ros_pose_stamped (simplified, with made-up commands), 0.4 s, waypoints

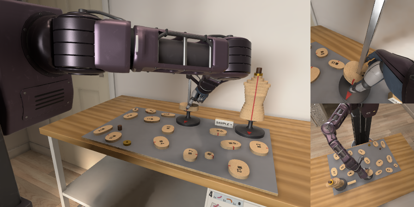R 600 -246 92, -3 47 -88, 100 6 0, 48, tips 13 -2 105, 12 80 105, 5 37 55, -8 35 49, -18 35 44. Base. Camera -207 -421 360, 87 37 -31, 39 -92 -1
pose: {position: {x: 0.6001, y: -0.2462, z: 0.0921}, orientation: {x: -0.665, y: -0.707, z: -0.165, w: 0.177}}
gripper: {position: 0.0483}
thumb: {thumb_x: 0.0131, thumb_y: -0.0023, thumb_z: 0.1047}
index: {index_x: 0.0122, index_y: 0.0801, index_z: 0.1054}
middle: {middle_x: 0.0051, middle_y: 0.0371, middle_z: 0.0552}
ring: {ring_x: -0.0081, ring_y: 0.0355, ring_z: 0.0486}
little: {little_x: -0.0184, little_y: 0.0346, little_z: 0.0438}
base: {forward: 0.0000, left: 0.0000, turn_left: 0.000}

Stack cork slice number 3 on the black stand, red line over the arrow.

pose: {position: {x: 0.5980, y: -0.2644, z: 0.1033}, orientation: {x: -0.657, y: -0.718, z: -0.156, w: 0.170}}
gripper: {position: 0.0493}
thumb: {thumb_x: 0.0126, thumb_y: -0.0037, thumb_z: 0.1047}
index: {index_x: 0.0122, index_y: 0.0810, index_z: 0.1054}
middle: {middle_x: 0.0051, middle_y: 0.0367, middle_z: 0.0615}
ring: {ring_x: -0.0081, ring_y: 0.0349, ring_z: 0.0525}
little: {little_x: -0.0172, little_y: 0.0318, little_z: 0.0487}
base: {forward: 0.0001, left: 0.0000, turn_left: 0.000}
